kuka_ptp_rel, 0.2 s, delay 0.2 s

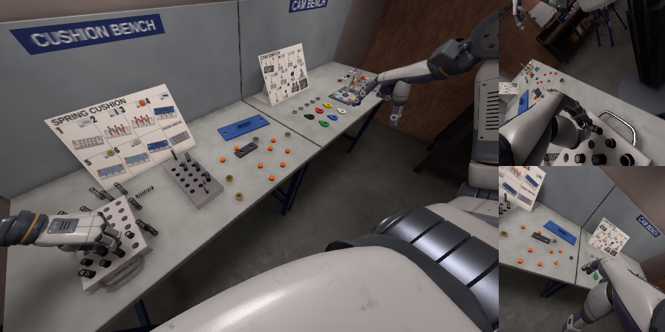R joints -13 69 64 116 83 -106 7, 352 -516 338, 0 0 -100, 100 0 0, 96, tips 15 -12 123, 23 106 124, 6 106 125, -10 41 66, -21 39 60. L joints 37 71 -41 117 108 -76 -61, 388 258 119, 0 0 -100, 13 99 0, 9, tips 16 -35 124, 24 -59 125, 7 -58 125, -9 -40 59, -21 -39 53. Torso joints 720. Base. Camera 120 -32 588, 59 -27 -76, -41 -91 0

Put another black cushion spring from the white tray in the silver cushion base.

R: PTP_REL {A1 0.08, A2 -0.07, A3 0.27, A4 0.09, A5 0.09, A6 -0.27, A7 -0.01}
L: PTP_REL {A1 6.03, A2 -8.16, A3 -4.78, A4 -3.66, A5 -4.85, A6 -1.75, A7 7.05}
L: GRIP(0.0)
